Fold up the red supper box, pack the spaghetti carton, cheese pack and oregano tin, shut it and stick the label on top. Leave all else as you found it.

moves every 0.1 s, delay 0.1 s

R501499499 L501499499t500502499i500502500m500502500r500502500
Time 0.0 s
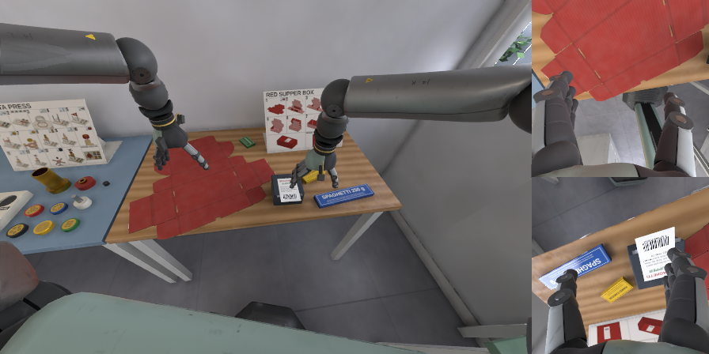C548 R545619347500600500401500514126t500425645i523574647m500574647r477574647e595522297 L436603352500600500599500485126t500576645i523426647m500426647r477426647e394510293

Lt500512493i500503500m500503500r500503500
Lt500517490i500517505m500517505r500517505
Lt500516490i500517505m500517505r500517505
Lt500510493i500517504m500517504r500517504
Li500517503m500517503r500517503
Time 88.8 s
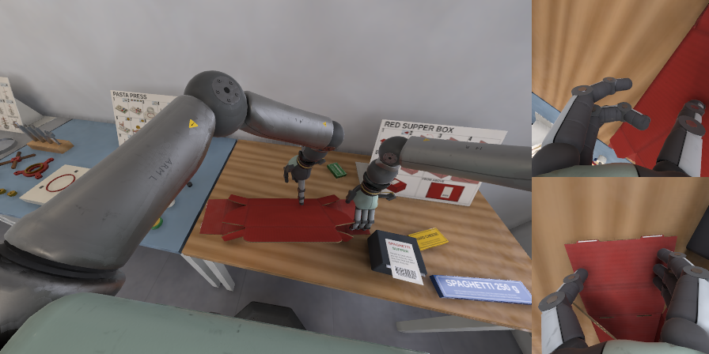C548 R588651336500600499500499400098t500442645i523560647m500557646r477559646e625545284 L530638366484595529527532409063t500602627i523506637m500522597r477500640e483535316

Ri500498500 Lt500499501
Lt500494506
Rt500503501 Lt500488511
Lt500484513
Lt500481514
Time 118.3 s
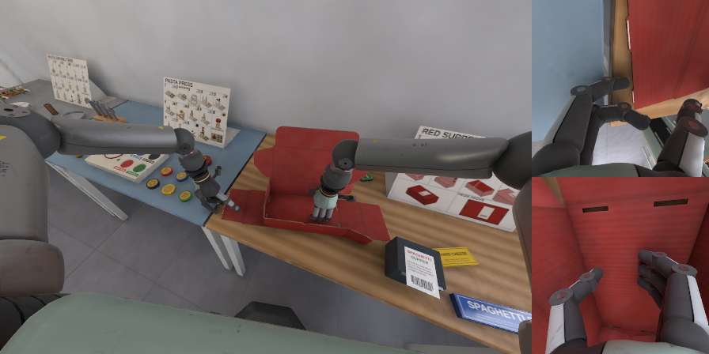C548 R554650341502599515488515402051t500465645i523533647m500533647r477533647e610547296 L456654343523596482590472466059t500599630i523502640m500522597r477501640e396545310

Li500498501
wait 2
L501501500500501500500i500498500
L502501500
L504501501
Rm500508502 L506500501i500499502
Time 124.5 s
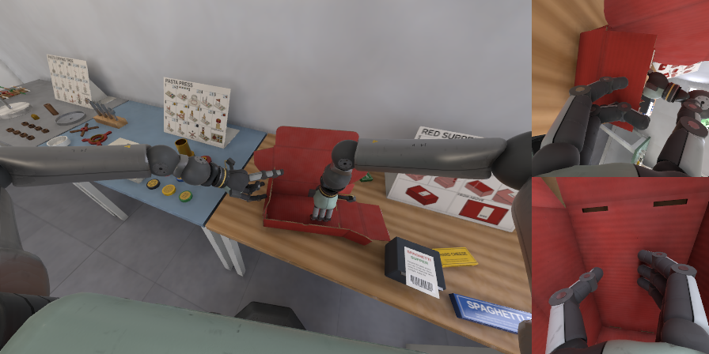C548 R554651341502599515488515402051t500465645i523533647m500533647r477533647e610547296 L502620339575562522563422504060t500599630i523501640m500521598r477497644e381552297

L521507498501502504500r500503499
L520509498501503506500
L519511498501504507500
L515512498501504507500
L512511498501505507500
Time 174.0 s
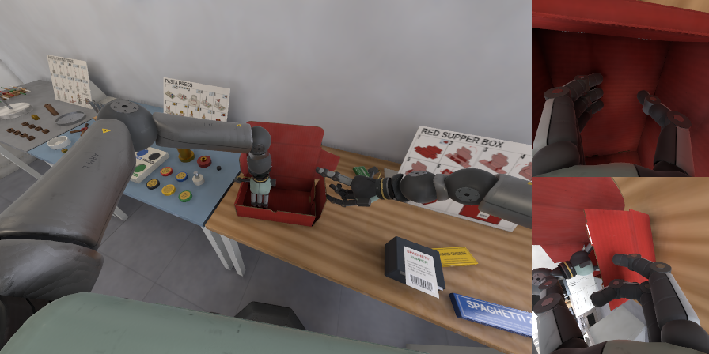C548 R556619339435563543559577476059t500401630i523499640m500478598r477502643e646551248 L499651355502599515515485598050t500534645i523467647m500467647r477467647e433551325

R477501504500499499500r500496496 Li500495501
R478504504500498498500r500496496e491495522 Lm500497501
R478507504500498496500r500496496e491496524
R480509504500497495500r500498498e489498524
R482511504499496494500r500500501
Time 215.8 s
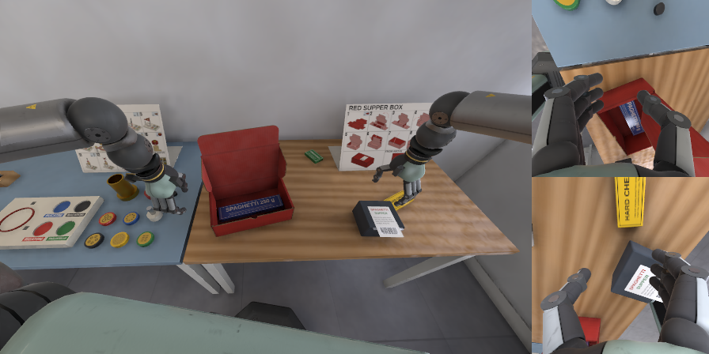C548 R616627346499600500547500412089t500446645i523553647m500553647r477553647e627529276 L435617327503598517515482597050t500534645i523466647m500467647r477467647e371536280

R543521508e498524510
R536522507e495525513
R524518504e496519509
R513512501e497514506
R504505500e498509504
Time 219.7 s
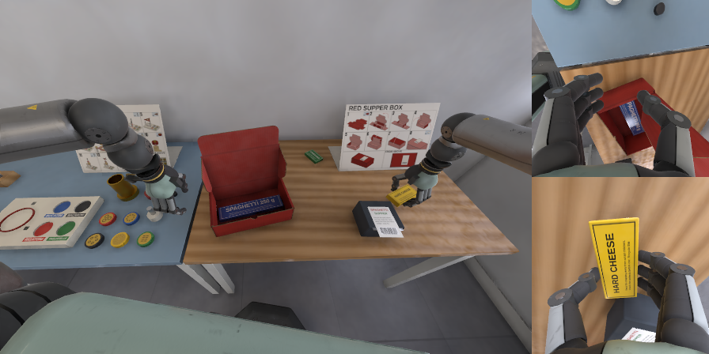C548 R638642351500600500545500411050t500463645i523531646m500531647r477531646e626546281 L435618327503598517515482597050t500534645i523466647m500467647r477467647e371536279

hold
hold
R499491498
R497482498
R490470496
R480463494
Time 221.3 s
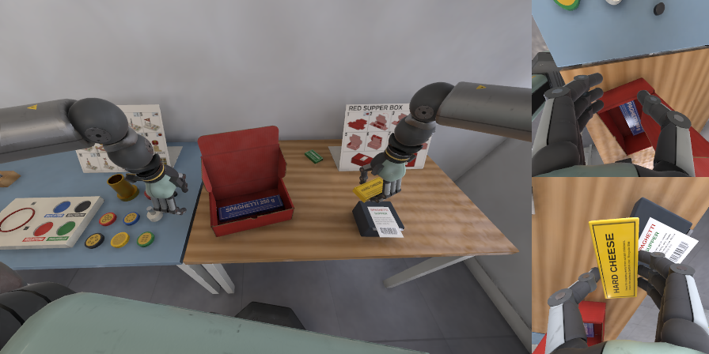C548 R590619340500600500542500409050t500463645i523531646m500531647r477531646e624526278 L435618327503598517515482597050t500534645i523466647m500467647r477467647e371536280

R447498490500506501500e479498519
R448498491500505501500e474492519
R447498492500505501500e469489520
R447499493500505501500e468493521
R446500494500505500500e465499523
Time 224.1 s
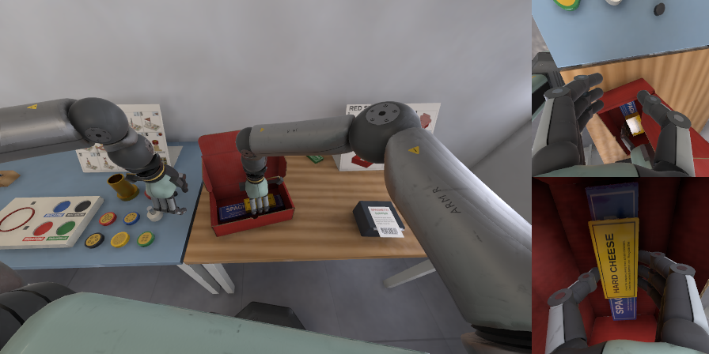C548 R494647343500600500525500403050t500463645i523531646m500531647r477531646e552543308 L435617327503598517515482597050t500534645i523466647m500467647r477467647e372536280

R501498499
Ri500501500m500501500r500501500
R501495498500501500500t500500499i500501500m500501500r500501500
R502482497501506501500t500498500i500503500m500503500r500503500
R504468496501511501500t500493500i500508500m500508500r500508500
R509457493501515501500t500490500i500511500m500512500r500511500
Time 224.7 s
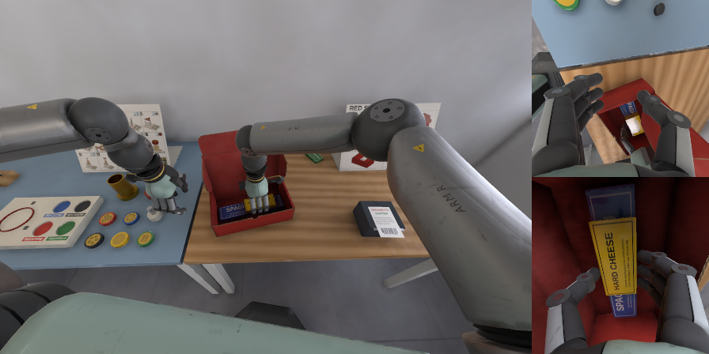C548 R495643343500600500521500402055t500460645i523533646m500533647r477533647e554541308 L435618327503598517515483597050t500534645i523466647m500467647r477467647e372536279

R512451490501518501500t500489500i500513500m500513500r500513500e522471495
R519453486501518501500t500489500i500512500m500512500r500513500e526465492
R526457483500518501500t500489500i500512500m500512500r500512500e531462488
R535465482500519502500t500488500i500512500m500511500r500512500e538470487
R543473484500519502500t500492500i500508500r500508500
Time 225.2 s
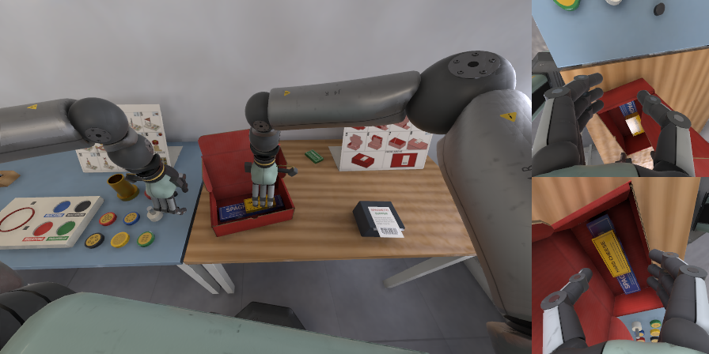C548 R503619337498600503490503401086t500446645i523550647m500551647r477551647e568524304 L435618327503598517515482597050t500534645i523466647m500467647r477467647e372536280

R549484492500519501500t500496500e544487486
R551494500500518501500t500499500e539490485
R552500507500518501500e537497486
R552505511500519501500e536505488
R551508514501519501500e533509489
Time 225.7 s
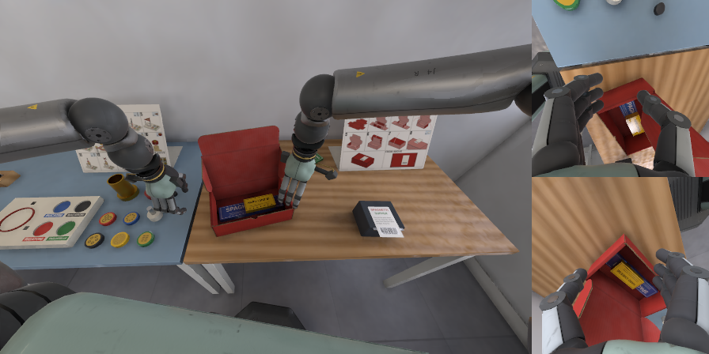C548 R529612336497600505455503411100t500440645i523558647m500558647r477558647e592517296 L435618327503598517515482597050t500534645i523466647m500467647r477467647e371536280

R551510515501518501500
R550511516501518501500
R550511517501519501500
R550511517501518501500
R551511517501519501500
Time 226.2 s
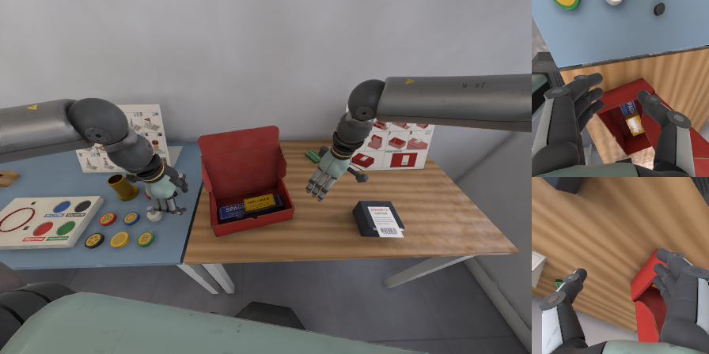C548 R556618345497600507426502433100t500440645i523558647m500558647r477558647e609523290 L435618327503598517515482597050t500534645i523466647m500467647r477467647e371536280

R550511517501519501500
R550511517501518501500
R549511516501518500500
R548511516502518500500
R549511516502519501500
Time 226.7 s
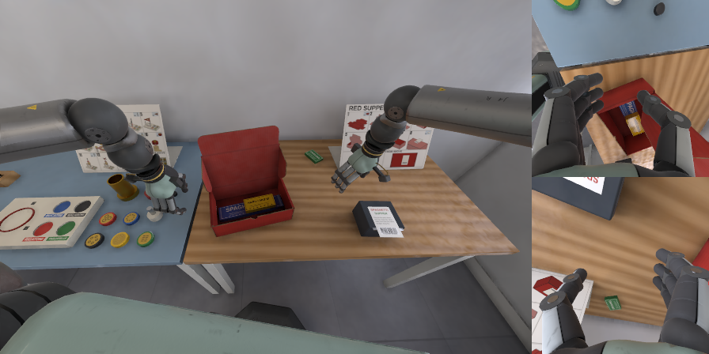C548 R584624355498600509407501463100t500440645i523558647m500558647r477558647e619530285 L435618327503598517515482597050t500534645i523466647m500467647r477467647e371536279

R547510516501518501500
R540508513501515500500
R530506509501511500500
R515503504501506500500
hold
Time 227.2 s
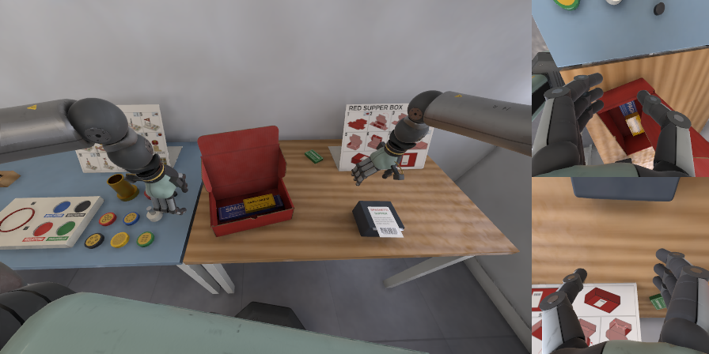C548 R607630363499599511400500492100t500440645i523558647m500558647r477558647e621537285 L435618327503598517515482597050t500534645i523466647m500467647r477467647e371536279

hold
hold
R500499499 B500499501
B501496508
B502490520
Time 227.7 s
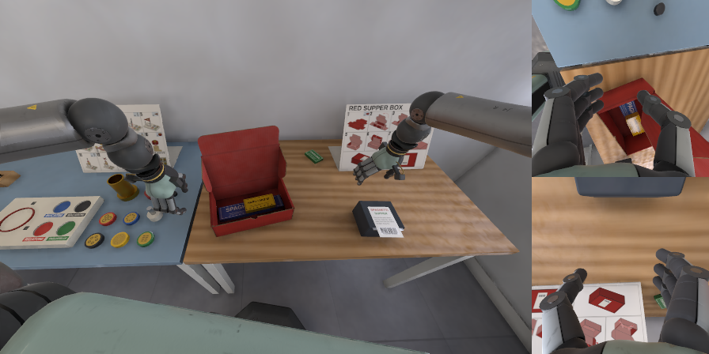C548 R608630364499599512400500494100t500440645i523558647m500558647r477558647e621537285 L435618327503598517515482597050t500534645i523466647m500467647r477467647e371536279

B503482535
B504475548
B505469558
B507465566
B507464569
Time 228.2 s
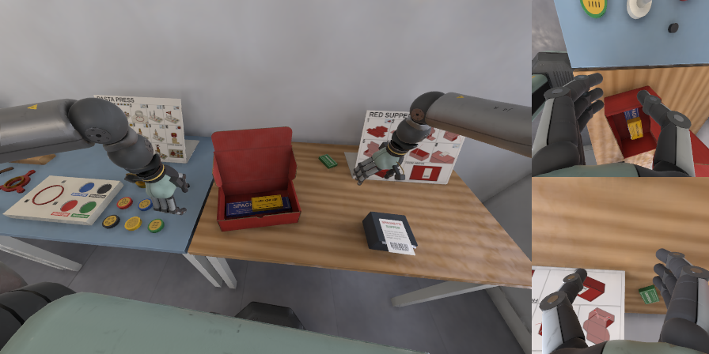C548 R608630364500599512400500493100t500440645i523558647m500558647r477558647e622537285 L435618327503598517515482597050t500534645i523466647m500467647r477467647e372536280

B507463572
B507465569
B507467565
B506471556
B504476545
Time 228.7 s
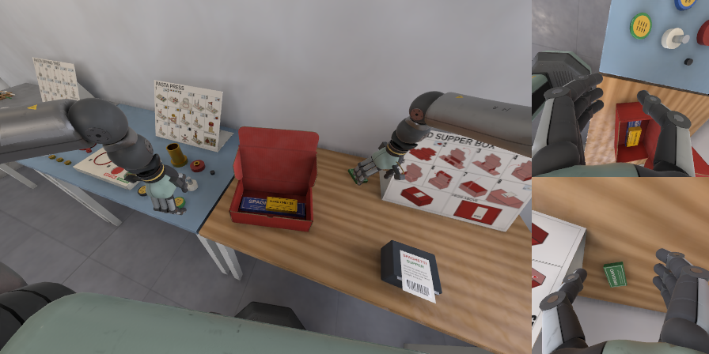C548 R608630364499599512400500493100t500440645i523558647m500558647r477558647e621537285 L435618327503598517515482597050t500534645i523466647m500467647r477467647e371536280

B503483533
B501491518
hold
hold
hold
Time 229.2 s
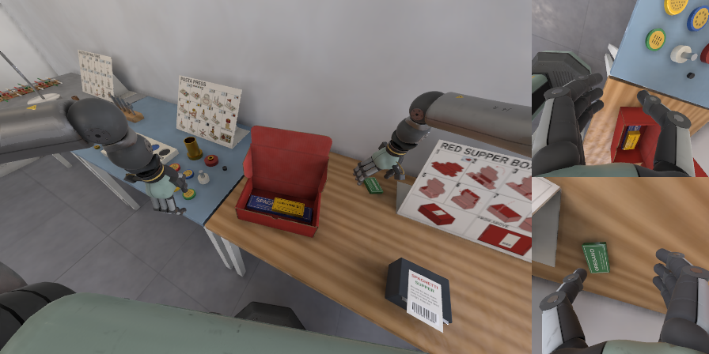C548 R607630364499599512400500493100t500440645i523558647m500558647r477558647e621537285 L435617327503598517515482597050t500534645i523466647m500467647r477467647e370536279

hold
hold
hold
hold
hold
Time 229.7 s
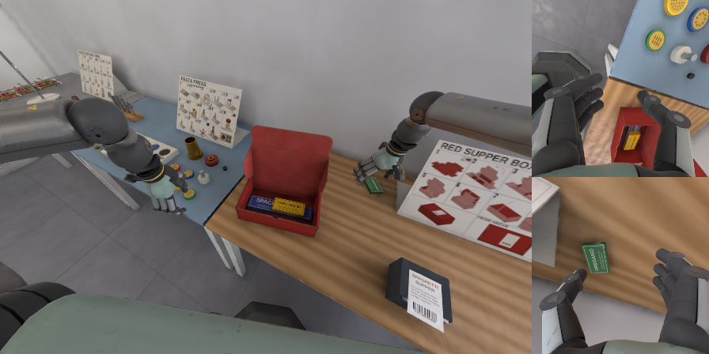C548 R608630364499599512400500493100t500440645i523558647m500558647r477558647e621537285 L435618327503598517515482597050t500534645i523466647m500467647r477467647e371536279

R506503502499500500500t500504500i500497500m500498500r500498500
R513508506497500500500t500506500i500496500m500496500r500496500
R523516512495501500500i500496500r500496500
R531522515493502500500t500499500i500500499m500501500r500501500e460519533
R529520514494501499500t500504500i500498500m500499500r500498500
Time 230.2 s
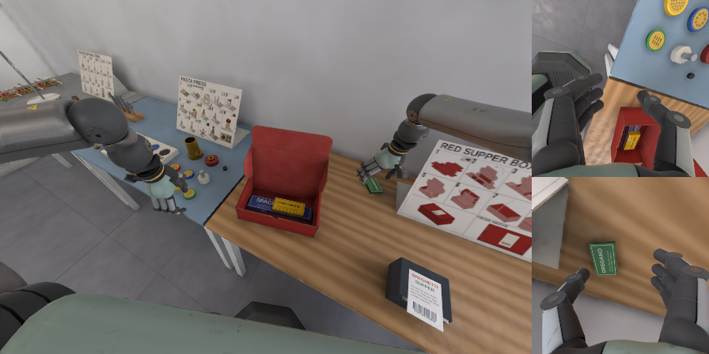C548 R615635368499600506400499495093t500444645i523554647m500555647r477555647e616540290 L435618327503598517515482597050t500534645i523466647m500467647r477467647e371536280

R523514512496500499500t500500499m500498500
R513506507t500502500i500498501m500499500r500499500
R504499503500500499500t500508500i500494500m500496500r500496500
Rt500501500i500500499m500499500r500499500
Rt500503500i500499500m500499500r500498500
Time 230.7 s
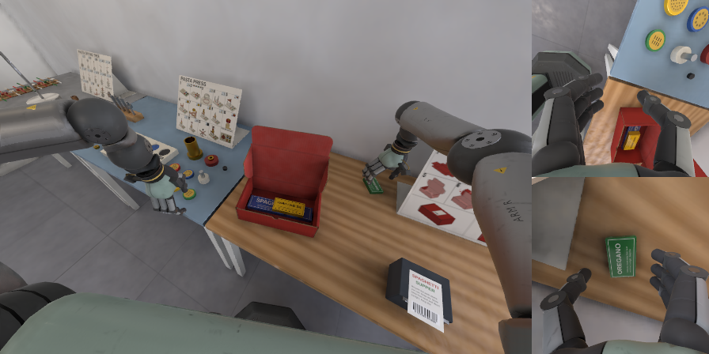C548 R623641373500600500400500495087t500448645i523551647m500552647r477553647e598551301 L435618327503598517515482597050t500534645i523466647m500467647r477467647e371536279

Rt500497500i500503500m500501500r500501500
Rt500497500
R500500497
R500501496
hold
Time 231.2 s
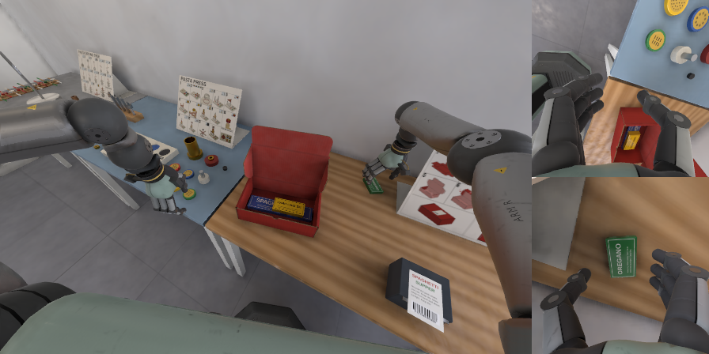C548 R623641373500600500400500495089t500446645i523553647m500553647r477553647e598551301 L435618327503598517515482597050t500534645i523466647m500467647r477467647e371536279

hold
R499504498t500501500i500499500
R498510498500501500500t500505500i500496500m500497500r500496500
R498515498t500508500i500492500m500494500r500493500
R499517498t500511500i500490500m500491500r500490500
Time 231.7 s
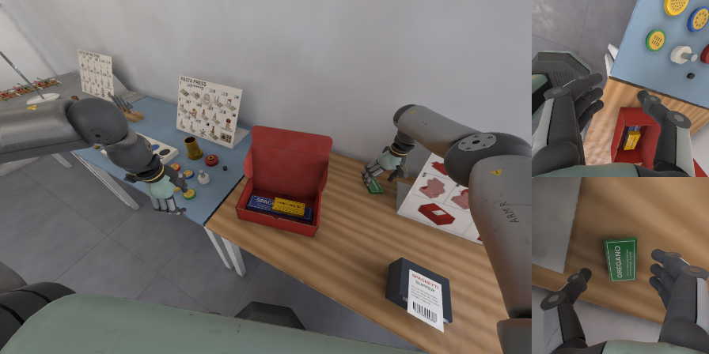C548 R623644373500600500400500496086t500448645i523551647m500551647r477551647e598553302 L435618327503598517515482597050t500534645i523466647m500467647r477467647e371536279

R500516498i500489500m500489500r500489500
R500516497t500506500i500489500m500489500r500489500
R500512497t500505500i500489500m500489500r500489500
R500507497t500505500i500494500m500489500r500490500
R500501498t500507500i500495500m500495500r500495500
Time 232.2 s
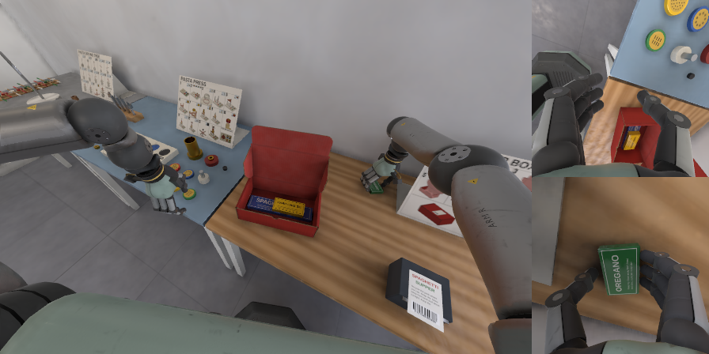C548 R623653372500600500400500496060t500458645i523535647m500536647r477535647e596560302 L435618327503598517515482597050t500534645i523466647m500467647r477467647e371536279

R499500498t500510500i500496500m500495500r500496500
Rt500503499m500497499
Rt500508498i500495499m500494499r500494499
Rt500514497i500492498m500491498r500491498
Rt500516497i500492498m500491498
Rt500517497i500491499m500490498r500490498
R500497497
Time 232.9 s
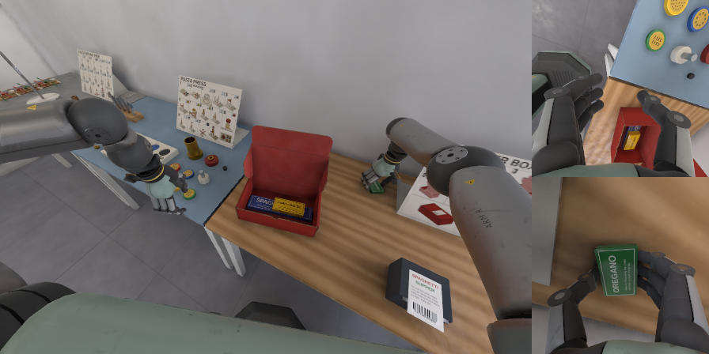C548 R623653373500600500400500496050t500463645i523531646m500531647r477530646e595560302 L435618327503598517515482597050t500534645i523466647m500467647r477467647e371536279

R500489497
R500481497i500491498
R500478498
R500480497
R499486497
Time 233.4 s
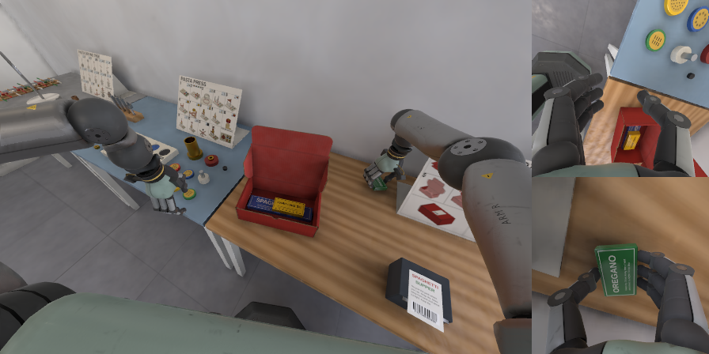C548 R623646373500600500400500496050t500463645i523530647m500530647r477530646e597555302 L435618327503598517515482597050t500534645i523466647m500467647r477467647e371536279

R499492497
hold
hold
hold
hold
R496495494500498500500
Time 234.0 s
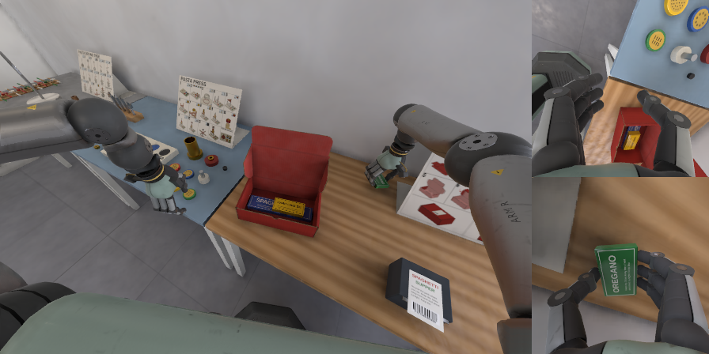C548 R623643373500600500400500496050t500463645i523530647m500530647r477530646e598552302 L435618327503598517515482597050t500534645i523466647m500467647r477467647e371536279

R490490489500496500500
R481484481500493501500e530478483
R473480474500489501500e537478476
R466480469500487500500e533479475
R462484466500486500500
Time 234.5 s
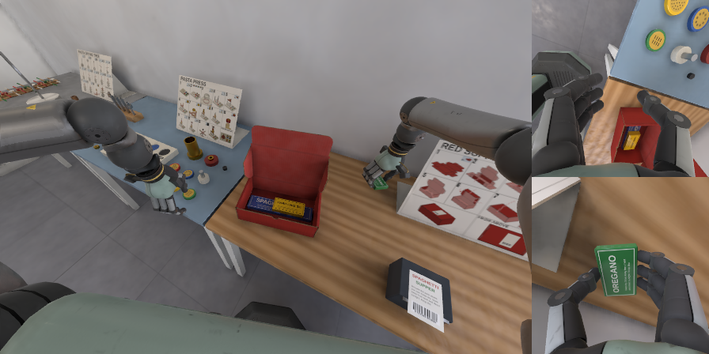C548 R615637365500600500401500485050t500463645i523530647m500530647r477530646e612543293 L435617327503598517515483597050t500534645i523466647m500467647r477467647e371536279

R459487465500486501500
R459488464499486501500
R460489464499486500500
R460490464499486501500e505487491
R461491463499486501500e503487493
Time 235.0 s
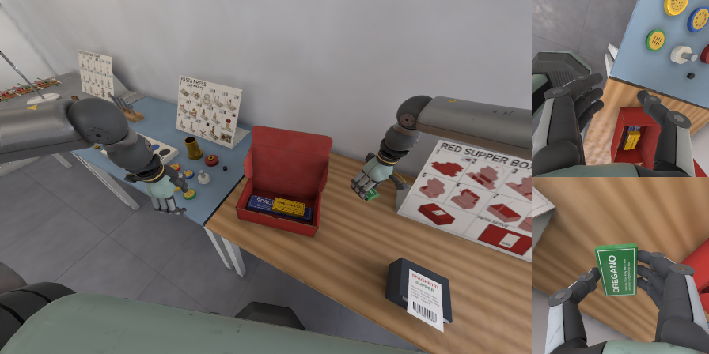C548 R594630347501600501409501459050t500463645i523530647m500530647r477530646e623536282 L435618327503598517515483597050t500534645i523466647m500467647r477467647e371536280

R461491463499486501500e500487496
R459491463499486501500e495482499
R459491463499486500500e492484502
R458492467500486500500e489490507
R456493471500486501500e484492512
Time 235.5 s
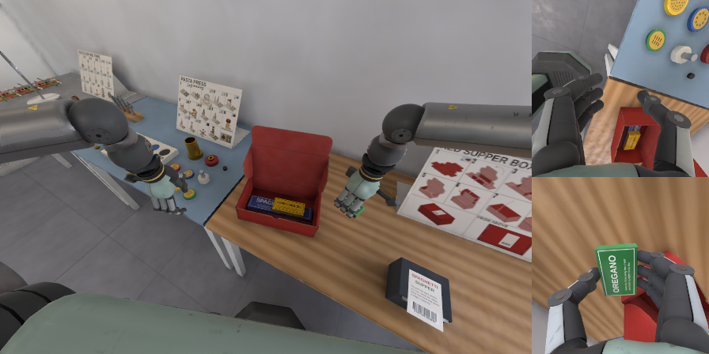C548 R572625327500600500423501436050t500463645i523530647m500530647r477530646e623527280 L435618327503598517515483597050t500534645i523466647m500467647r477467647e371536280

R452493479499486501500
R450495487499486500500
R448497497499486500500
R449498507500486501500
R450500515500486501500e454498524
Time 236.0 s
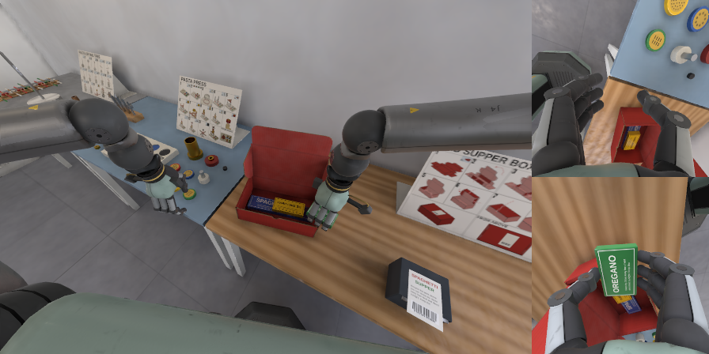C548 R545623318501600500443500418050t500463645i523530647m500530647r477530646e608523291 L435618327503598517515482597050t500534645i523466647m500467647r477467647e371536280

R451501521500486500500e451497522
R455503525500486500500e451501519
R456505527500487501500
R459509529501489501500
R461513530501491500500
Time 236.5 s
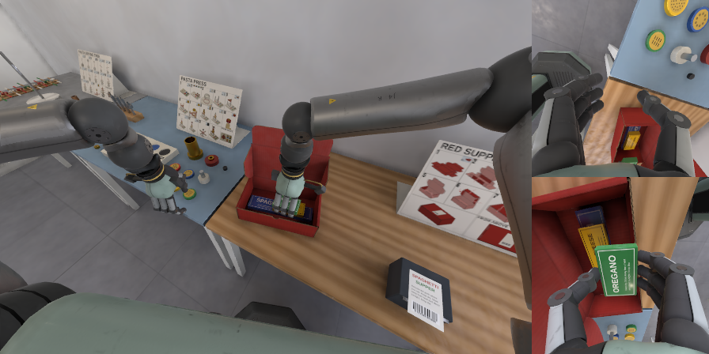C548 R518624330500600499466499406050t500463645i523530647m500530647r477530646e582523302 L435618327503598517515482597050t500534645i523466647m500467647r477467647e372536280

R467520528501495500500
R473528526
R484536518
R494539509
R499530503
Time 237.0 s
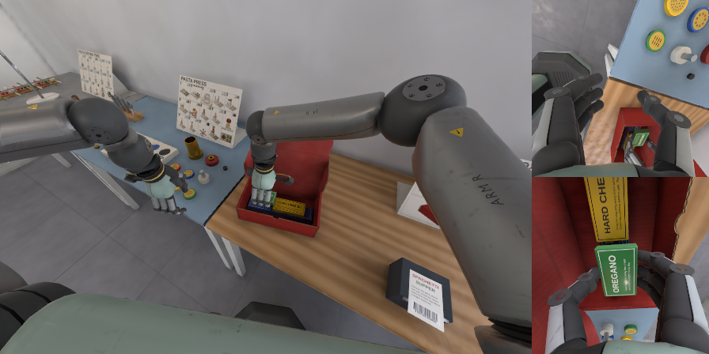C548 R501637344500600499474499403050t500463645i523530646m500530647r477530646e559535307 L435618327503598517515482597050t500534645i523466647m500467647r477467647e372536280

R502517500
R501508499
R501504499
R501502499
hold
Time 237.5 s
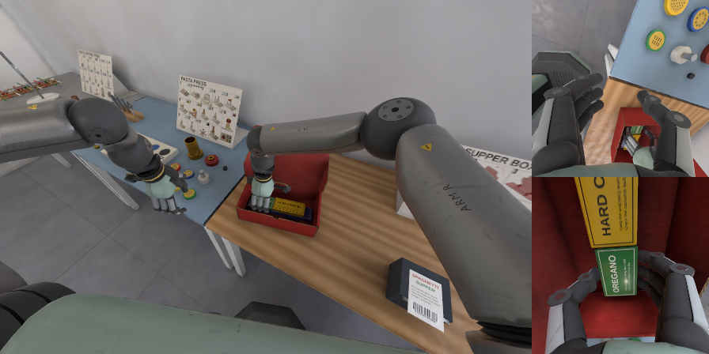C548 R501648345500600500474500403050t500463645i523530646m500530647r477530646e557541308 L435618327503598517515482597050t500534645i523466647m500467647r477467647e372536280

hold
R501499498t500510498i500495499m500494499r500494499
Rt500502500i500499500m500499500r500499500
R501498499t500499500i500501500m500501500r500501500
hold
R501498499t500499500i500501500m500501500r500501500
R501495498i500501500m500501500r500501500
R500482497t500496500i500504500m500504500r500504500
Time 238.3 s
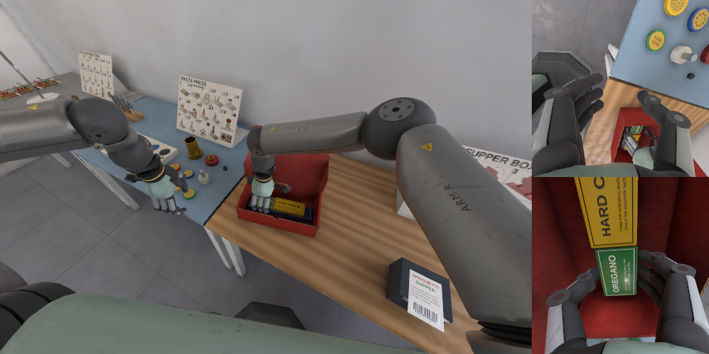C548 R501647345500600500474500403054t500461645i523532647m500532647r477532647e557541308 L435618327503598517515482597050t500534645i523466647m500467647r477467647e372536280

R500468496t500492500i500510500m500510500r500510500
R503458491t500491500i500512500m500512500r500512500
R508455485t500494500
R511459479t500498500
R512469477t500501500
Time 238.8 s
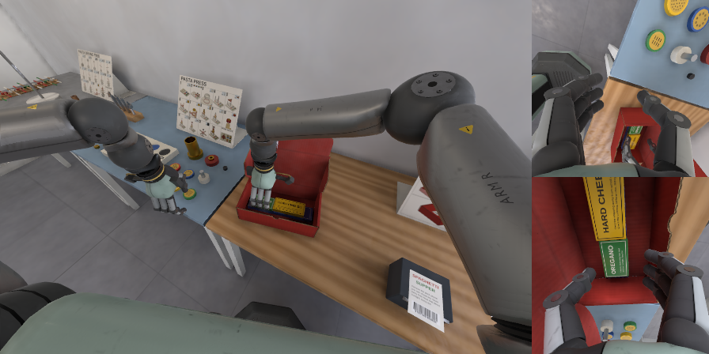C548 R502630342500600500474500403073t500453645i523543647m500543647r477543647e563530306 L435618327503598517515482597050t500534645i523466647m500467647r477467647e372536280

R509480483t500501500
R505490491
R502496496
hold
hold
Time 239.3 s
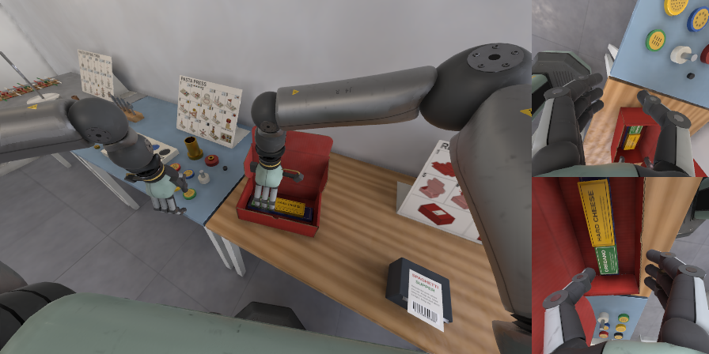C548 R506620335500600500474500403074t500453645i523545647m500545647r477544647e570524304 L435618327503598517515482597050t500534645i523466647m500467647r477467647e372536280

hold
hold
hold
R501499500
hold
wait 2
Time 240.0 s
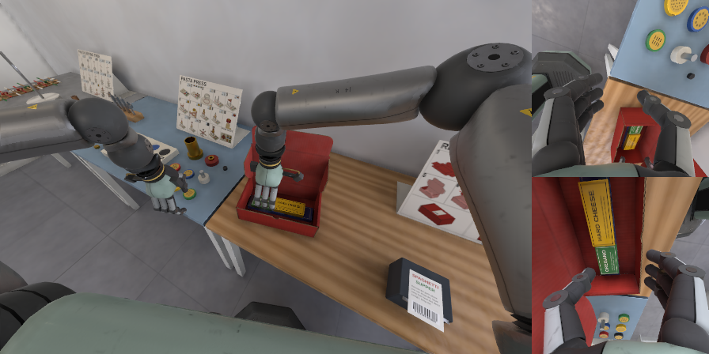C548 R506620335500600500474500403074t500453645i523545647m500545647r477544647e569524304 L435618327503598517515482597050t500534645i523466647m500467647r477467647e372536280

R506493499500500501500t500503500i500496500m500497500r500497500 L507494501499500500500
R512485500500500503500t500507500i500493500m500493500r500493500 L515489504498501500500e514483515
R522474501501500506500t500510500i500490500m500490500r500490500 L527480508497502501500e524469523
R530465502502500508500t500511500i500489500m500489500r500489500 L536473511496503502500e535458528
R534459502502500510500t500512500i500489500m500489500r500489500 L542469512495504502500e541458528
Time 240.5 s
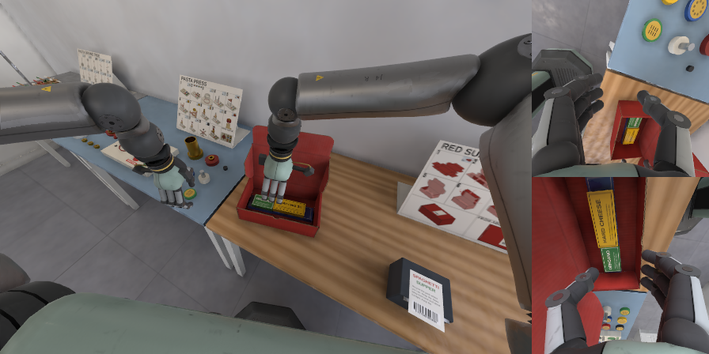C548 R513612336494600501474499403060t500460645i523537647m500537647r477537647e579521302 L444611330502599514517486598050t500534645i523466647m500467647r477467647e378528285

R535457502502500512500t500505500i500495500m500495500r500495500 L543468513495504501500e544461524
R535457503502500513500t500505500i500496500m500496500r500496500 L542468513494503500500e546463519
R534458504502501513500 L541468513494503501500e546468516
R534458505502501513500t500508498i500496499m500496499r500496499 L536472512495503501500e544472511
R536460506502500513500t500501500i500499500m500499500r500499500 L530478509497502500500e537477507
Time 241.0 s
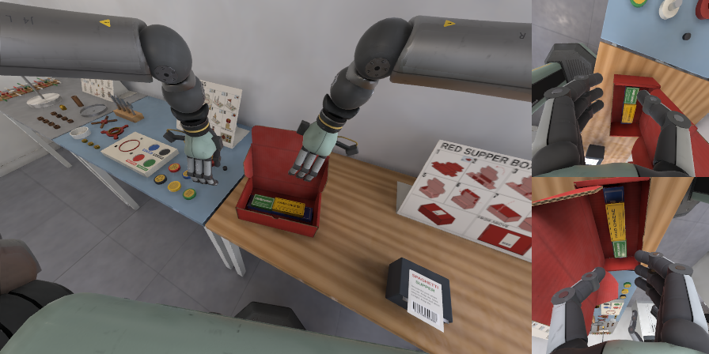C548 R530589338471595506474498404042t500469645i523529647m500529647r477529647e607516288 L465595338500600503524497597050t500534645i523466647m500467647r477467647e401507298

R536461510502500513500t500501500 L518485505498501500500
R533463515502500513500 L507493501499501500500
R527470524502500512500 L501498500
R520478532502501511500 L499500500
R506490533502501509500
